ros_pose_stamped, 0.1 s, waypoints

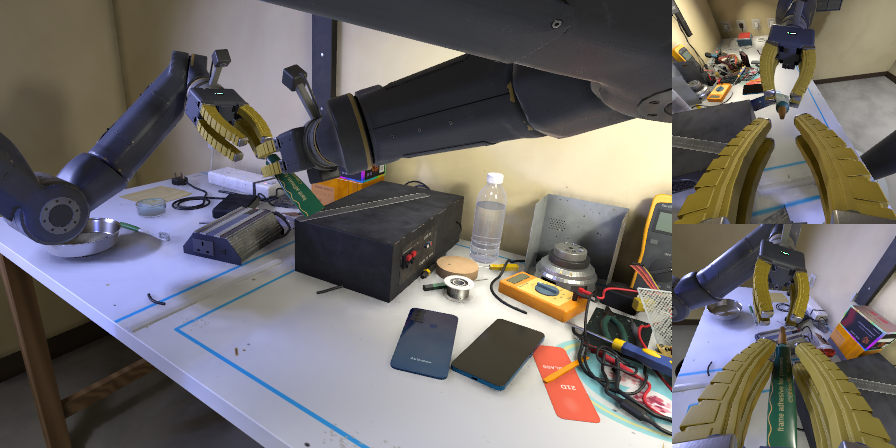R 555 -8 239, 27 90 -33, 96 -25 10, 23. L 562 62 244, -12 -90 -42, -99 9 7, 28. Camera 61 -547 409, 71 60 -36, 65 -76 2
right_pose: {position: {x: 0.5551, y: -0.0084, z: 0.2391}, orientation: {x: -0.628, y: -0.522, z: -0.481, w: 0.319}}
right_gripper: {position: 0.0231}
left_pose: {position: {x: 0.5622, y: 0.0620, z: 0.2444}, orientation: {x: 0.582, y: -0.610, z: 0.338, w: 0.418}}
left_gripper: {position: 0.0282}

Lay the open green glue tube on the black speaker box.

right_pose: {position: {x: 0.5552, y: -0.0095, z: 0.2389}, orientation: {x: -0.628, y: -0.521, z: -0.481, w: 0.319}}
right_gripper: {position: 0.0162}
left_pose: {position: {x: 0.5600, y: 0.0413, z: 0.2342}, orientation: {x: 0.590, y: -0.610, z: 0.329, w: 0.415}}
left_gripper: {position: 0.0264}
